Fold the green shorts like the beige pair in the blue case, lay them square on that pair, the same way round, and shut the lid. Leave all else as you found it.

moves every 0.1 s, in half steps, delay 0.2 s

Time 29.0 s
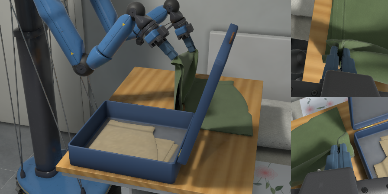C528 R528653629564569468455500411004e435670654 L556682722545588487471500404010e464670750

R528528487 L519518496
R531530486 L519516496
R533532487 L519516494
R535534487 L521520495
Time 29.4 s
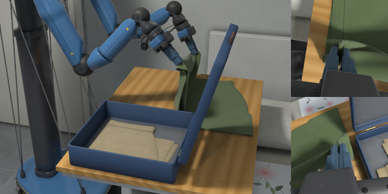C528 R533659627564569468455500411004e435670653 L559685721545588487471500404010e465670750

R537536486 L521522495
R538538484 L521522495
R540540485 L524522494
R540540485 L524522494
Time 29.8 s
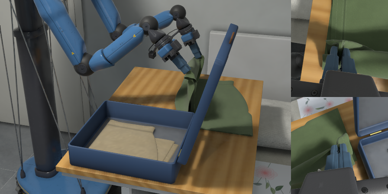C528 R541667624564570468455500411004e437669652 L564690720545588487471500404010e467668749

R540540485 L524522494
R542538486 L524522494
R542540486 L524522494
R542540486 L523522496
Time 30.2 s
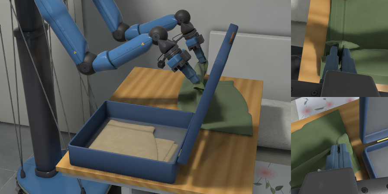C528 R550677620564570468455500411004e440668651 L569695718545588487471500404010e470667748

R539540487 L521522495
R539536487 L522522493
R539536487 L522520493
R537534488 L521518495
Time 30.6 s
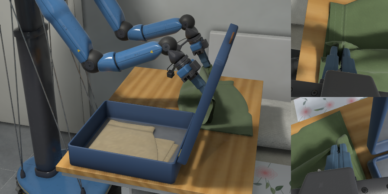C528 R560686617564570468455500411004e446665650 L575700716545588487471500404010e473665747

R534534489 L519518494
R532532489 L517518496
R531528491 L517516496
R529524492 L514514497
